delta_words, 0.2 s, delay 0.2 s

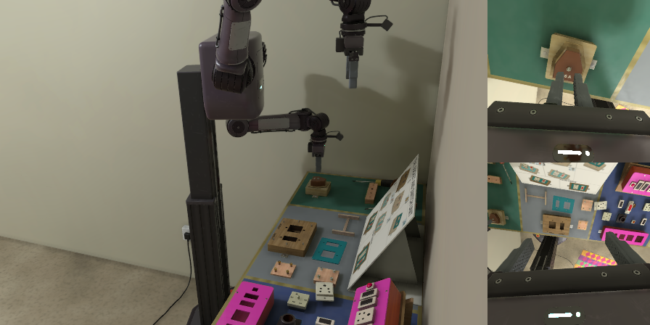R 288 268 1214, 0 100 0, -15 0 -99, 110. L 282 758 1717, 0 100 0, -23 0 -97, 15. Base. Camera 870, -2 38 92, 100 6 0

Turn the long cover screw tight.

R left 1 near 1 tipaway 0 L left 1 up 20 near 1 ccw 7 open 40 B500500500
